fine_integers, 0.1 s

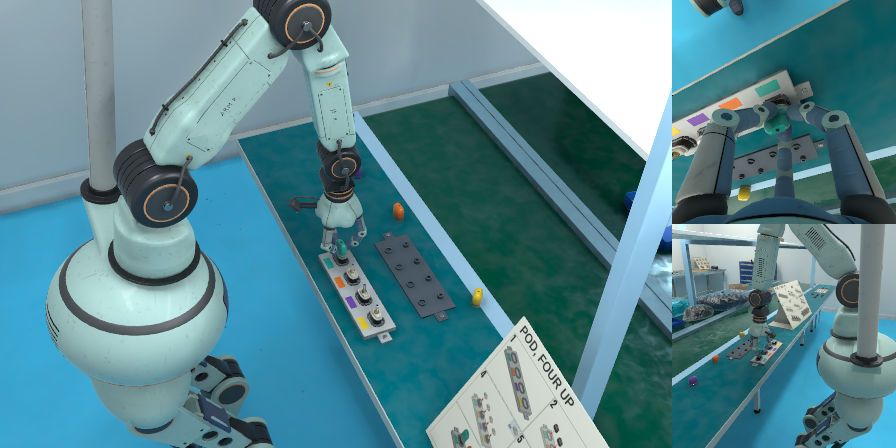R 338 39 51, 4 4 -100, 81 59 5, 15, tips 0 -17 146, 11 6 145, -14 9 145. Base. Camera -189 -1161 1348, 29 67 -69, 92 -39 1
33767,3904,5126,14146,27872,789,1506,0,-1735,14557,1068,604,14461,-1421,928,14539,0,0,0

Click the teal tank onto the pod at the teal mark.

33766,3904,5126,14138,27886,787,32,0,-772,14159,424,325,14179,-418,-269,13840,4,-4,-2
